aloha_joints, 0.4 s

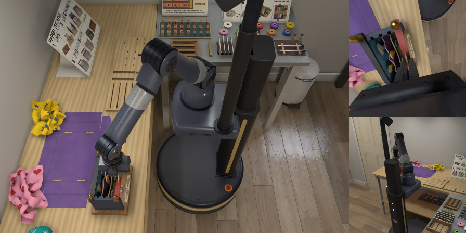R joints -55 46 76 -1 58 -38, 360 420 185, 1 0 -100, -100 -5 -1, 11. Torso joints 579. Base. Camera 104 876 1293, 4 -56 -83, -100 -7 0
[-0.953, 0.800, 1.319, -0.010, 1.009, -0.665, 0.10, 0.579, 0.000, 0.000, 0.000]

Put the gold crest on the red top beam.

[-0.953, 0.609, 1.416, -0.009, 1.103, -0.666, 0.10, 0.579, 0.000, 0.000, 0.000]
